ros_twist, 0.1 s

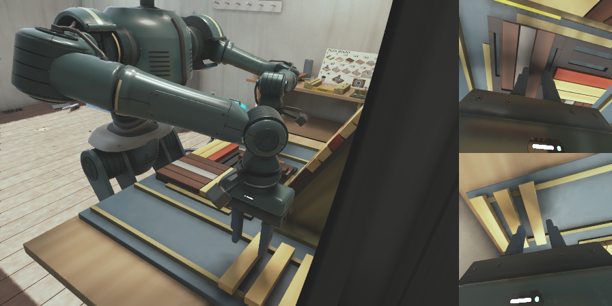R 546 -275 79, -1 1 -100, -100 1 1, 42. L 414 44 74, -1 0 -100, 0 -100 0, 27. Base. Camera 707 -633 436, -46 77 -43, 84 54 6

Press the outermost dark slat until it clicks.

right_twist: {linear: {x: -0.004, y: -0.004, z: -0.089}, angular: {x: 0.02, y: -0.03, z: 0.00}}
right_gripper: {position: 0.042}
left_twist: {linear: {x: 0.002, y: -0.003, z: -0.059}, angular: {x: 0.00, y: 0.00, z: 0.00}}
left_gripper: {position: 0.019}
cmd_vel: {linear: {x: 0.000, y: 0.000}, angular: {z: 0.00}}
